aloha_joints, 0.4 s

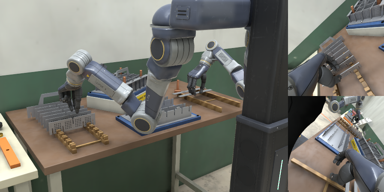R joints 44 41 -30 79 62 -115 -82, 457 -273 76, -1 0 -100, 1 100 0, 32, tips 15 23 125, 23 70 125, 6 70 125, -10 40 67, -22 39 60. L joints 0 32 38 103 4 -98 -37, 490 357 102, 0 0 -100, -100 0 0, 18, tips 15 -30 124, 24 -64 126, 6 -64 125, -10 -41 66, -21 -39 60. Torso joints 610. Base. Camera -590 766 505, 79 -54 -30, -56 -83 0
[-0.007, 0.553, 0.663, 1.795, 0.062, -1.717, -0.643, 0.19, 0.015, -0.030, 0.124, 0.024, -0.064, 0.126, 0.006, -0.064, 0.125, -0.010, -0.041, 0.066, -0.021, -0.039, 0.060, 0.759, 0.719, -0.529, 1.376, 1.086, -2.014, -1.438, 0.33, 0.015, 0.023, 0.125, 0.023, 0.070, 0.125, 0.006, 0.070, 0.125, -0.010, 0.040, 0.067, -0.022, 0.039, 0.060, 0.610, 0.000, 0.000, 0.000]

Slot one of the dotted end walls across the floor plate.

[0.018, 0.532, 0.676, 1.755, 0.085, -1.666, -0.676, 0.19, 0.015, -0.031, 0.124, 0.024, -0.064, 0.126, 0.006, -0.063, 0.125, -0.010, -0.041, 0.066, -0.021, -0.038, 0.060, 0.759, 0.719, -0.529, 1.376, 1.086, -2.014, -1.438, 0.34, 0.015, 0.023, 0.124, 0.023, 0.071, 0.125, 0.006, 0.070, 0.125, -0.011, 0.040, 0.066, -0.021, 0.039, 0.060, 0.611, 0.000, 0.000, 0.000]
